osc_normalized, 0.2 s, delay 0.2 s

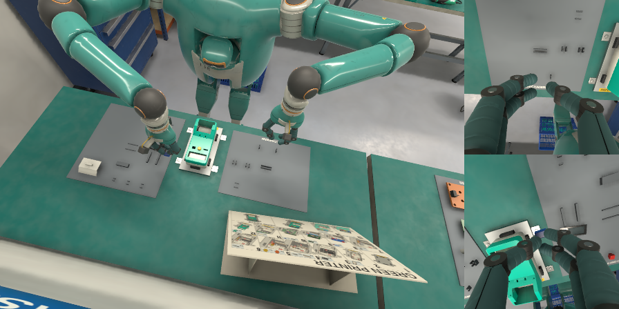R 512 -75 106, -1 -2 -100, -25 -97 2, 0, tips 0 -9 144, 12 11 147, -12 3 145. L 411 262 168, 0 0 -100, 0 -100 0, 12, tips 0 15 146, 12 -14 147, -12 -14 147. Base. Camera 815 156 761, -46 -3 -89, -21 98 8

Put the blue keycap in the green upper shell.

[-0.145, 0.245, -0.003, -0.013, 0.013, -0.021, 1.00, 0.000, 0.000, 0.000, 0.000, 0.000, 0.000, 0.000, 0.000, 0.000, 0.000, 0.000, 0.000, 0.000, 0.000, 0.000, 0.81, 0.000, 0.000, 0.000, 0.000, 0.000, 0.000, 0.000, 0.000, 0.000, 0.000, 0.000, 0.000]
